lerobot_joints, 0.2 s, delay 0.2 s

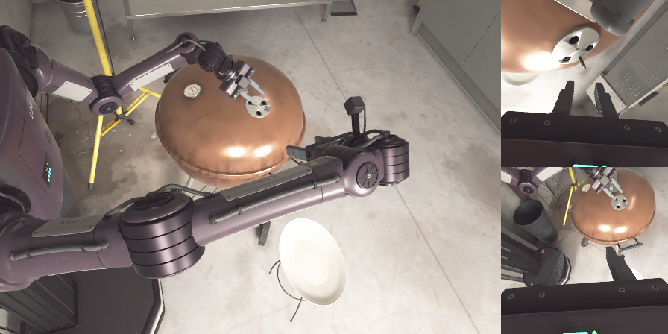R joints 115 18 -134 40 -4 94 -93, 651 -107 1192, -25 71 -66, 97 23 -11, 62. L joints 28 20 8 81 -56 -53 167, 688 305 931, 69 -15 -71, 68 48 55, 30. Torso joints 732. Camera 361 -524 1788, 22 53 -82, 96 -27 9
{"right_j1.pos": 114.5, "right_j2.pos": 18.5, "right_j3.pos": -134.3, "right_j4.pos": 40.0, "right_j5.pos": -4.1, "right_j6.pos": 94.2, "right_j7.pos": -93.1, "right_grip.pos": 57, "left_j1.pos": 27.7, "left_j2.pos": 19.9, "left_j3.pos": 8.0, "left_j4.pos": 81.4, "left_j5.pos": -56.0, "left_j6.pos": -52.8, "left_j7.pos": 166.7, "left_grip.pos": 27, "t1.pos": 732.3}

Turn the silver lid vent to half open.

{"right_j1.pos": 114.6, "right_j2.pos": 18.5, "right_j3.pos": -134.3, "right_j4.pos": 40.1, "right_j5.pos": -4.1, "right_j6.pos": 94.1, "right_j7.pos": -93.1, "right_grip.pos": 57, "left_j1.pos": 37.7, "left_j2.pos": 11.4, "left_j3.pos": 10.4, "left_j4.pos": 69.2, "left_j5.pos": -48.9, "left_j6.pos": -70.6, "left_j7.pos": 165.1, "left_grip.pos": 27, "t1.pos": 733.1}
